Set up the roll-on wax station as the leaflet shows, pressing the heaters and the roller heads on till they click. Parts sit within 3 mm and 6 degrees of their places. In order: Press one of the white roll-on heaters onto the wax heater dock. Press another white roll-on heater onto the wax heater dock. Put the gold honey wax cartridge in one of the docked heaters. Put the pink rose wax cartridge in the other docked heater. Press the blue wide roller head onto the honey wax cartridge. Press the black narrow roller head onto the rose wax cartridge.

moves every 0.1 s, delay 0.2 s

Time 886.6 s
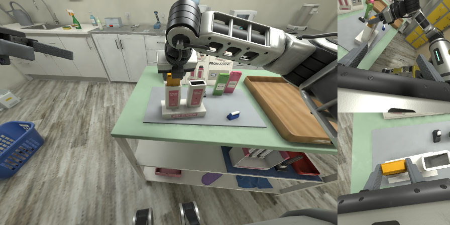C546 R505557349495581559599499511051e579527310 L443523312594533510522466409110e382555255

hold
hold
hold
R500500500499500500515
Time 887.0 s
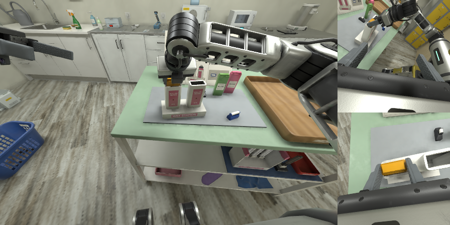C546 R505560349495580559599499510051e579529310 L443523312594533510522466409110e382555255

R500498500
R500488498
R502478496
R512473500500502500500
R524475507499503500503
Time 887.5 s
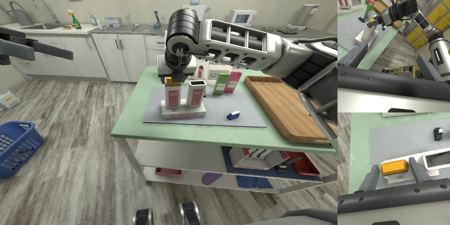C546 R506558349495581558599499510066e579528310 L443523312594533510522466409110e382555255

R537487516499503500500
R546499523499503500500
R549506526499503500500
R548507526499503500500
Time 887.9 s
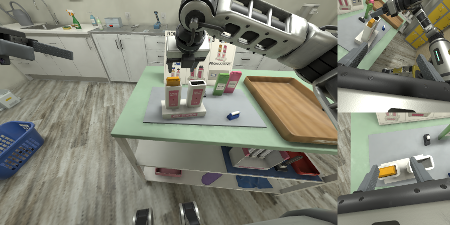C546 R515548352497581558600499507069e585524307 L443523312594533510522466409110e383555255

R548507525499503500500
R549507525499503500504
R549506526499503500500
R548506526499503500503
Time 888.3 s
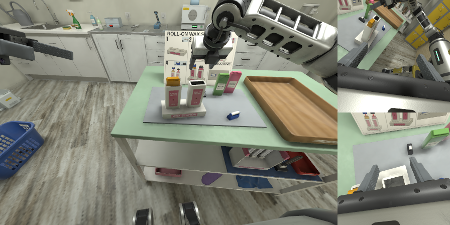C546 R533551362499582557600499503069e598527301 L443523312594533510522466409110e383555255

R548506525499503500500e514500488
R549506525499503500500
R549506526500503500500
R548507526500503500503
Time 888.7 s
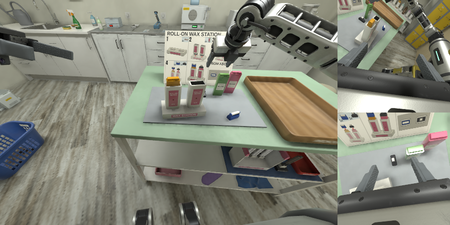C546 R557554374501584555600500499074e605529295 L443522312594533510522466409110e382554255

R547508525499503500500
R544509523499503500500
R533512517500503500500
R522514511500503500500
